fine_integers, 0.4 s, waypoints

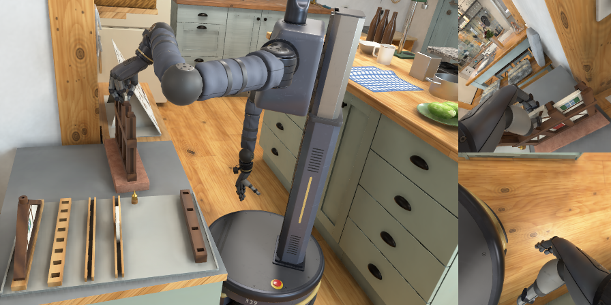R 121 -309 288, -65 17 -74, 69 -29 -67, 96, tips 15 -12 123, 21 106 124, 4 106 125, -13 107 122, -28 104 102. L 503 278 944, 2 -2 -100, -81 -58 0, 4, tips 15 -36 124, 24 -54 125, 6 -55 125, -10 -42 56, -22 -42 51. Base. Camera -10 1325 1413, 14 -87 -48, -97 -22 12
12143,-30946,28812,-20693,-14299,6346,9600,1494,-1204,12306,2111,10566,12424,395,10634,12532,-1254,10669,12162,-2815,10436,10223,50298,27843,94449,27815,-14292,422,354,1507,-3624,12388,2407,-5434,12542,618,-5521,12540,-1009,-4204,5609,-2204,-4201,5087,0,0,0

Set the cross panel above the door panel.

12167,-30973,28834,-20704,-14410,6285,9600,1492,-1200,12307,2112,10562,12425,393,10631,12533,-1256,10666,12164,-2816,10434,10224,50359,27840,91961,27822,-14286,453,0,1598,-4737,12054,2253,-4792,12294,579,-5014,12314,-1055,-4152,5677,-2168,-4202,5072,-4,0,3
